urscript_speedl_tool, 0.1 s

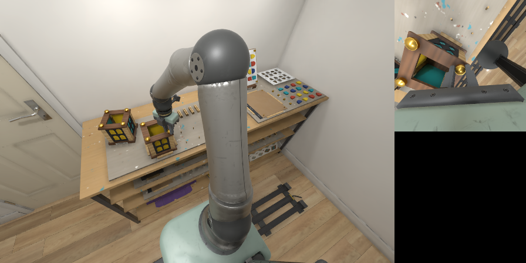R -142 556 480, 0 100 1, 88 0 -48, 23. Base. Camera 727, 0 76 65, 100 0 0

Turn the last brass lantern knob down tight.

speedl(in_tool([0.002, 0.000, 0.003, -0.02, 0.00, 2.14]), a=5)
rq_move(216)
set_base([0.000, 0.000, 0.00])
